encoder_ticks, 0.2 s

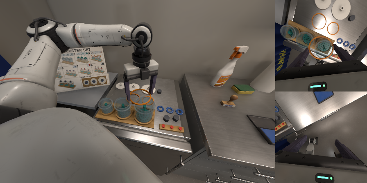R joints -22 132 35 107 -51 84 -138, 400 -300 245, 0 0 -100, -11 -99 0, 128. L joints 118 58 -106 116 -74 92 -62, 393 256 160, 0 1 -100, 88 -48 -1, 109. Torso joints 353. Base. Head 40 42. Camera 134 54 479, 57 48 -67, 64 -76 0
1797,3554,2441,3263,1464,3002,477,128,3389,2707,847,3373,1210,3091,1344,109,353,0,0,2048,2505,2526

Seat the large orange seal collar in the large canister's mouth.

1798,3555,2441,3263,1465,3002,477,128,3373,2666,844,3385,1207,3054,1391,103,353,0,0,2048,2504,2526
